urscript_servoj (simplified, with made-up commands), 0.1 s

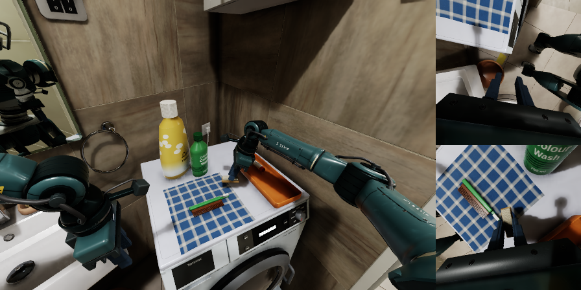R joints 68 39 -62 69 -97 81 -44, 591 -234 933, 12 32 -94, 93 -36 0, 18. L joints 130 29 -133 124 -68 48 -8, 361 98 997, 3 -14 -99, -99 -13 -1, 30. Torso joints 418. Base. Camera 115 -27 1371, 82 -26 -51, -30 -95 0
right: servoj([1.1797, 0.6817, -1.0878, 1.2109, -1.6921, 1.4159, -0.7746])
right: rq_move(213)
left: servoj([2.2762, 0.5102, -2.3177, 2.1657, -1.1790, 0.8427, -0.1395])
left: rq_move(185)
set_torso([0.418])
set_base([0.000, 0.000, 0.0000])

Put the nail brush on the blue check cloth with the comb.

right: servoj([1.1724, 0.6469, -1.1122, 1.2864, -1.6268, 1.5023, -1.0544])
right: rq_move(223)
